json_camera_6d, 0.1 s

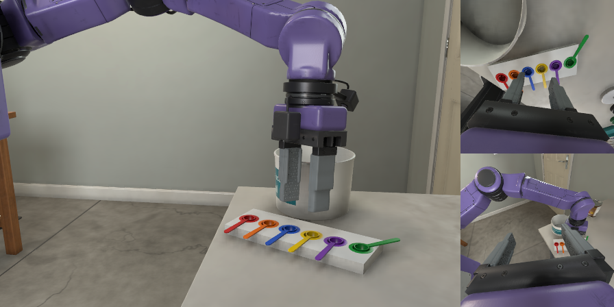R -130 -196 460, 46 16 87, 87 9 -48, 94. L 99 58 572, -4 99 13, 50 13 -85, 50. Camera 262, -1 -97 -24
{"right": {"position": [-0.130, -0.196, 0.460], "rotation": [0.156, -0.982, 0.103, 0.872, 0.088, -0.482], "gripper": 0.094}, "left": {"position": [0.099, 0.058, 0.572], "rotation": [0.862, -0.037, 0.505, 0.505, 0.132, -0.853], "gripper": 0.050}}

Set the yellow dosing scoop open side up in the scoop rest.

{"right": {"position": [-0.130, -0.196, 0.461], "rotation": [0.155, -0.982, 0.104, 0.871, 0.086, -0.483], "gripper": 0.094}, "left": {"position": [0.068, 0.046, 0.595], "rotation": [0.972, -0.157, 0.174, 0.176, 0.002, -0.984], "gripper": 0.050}}
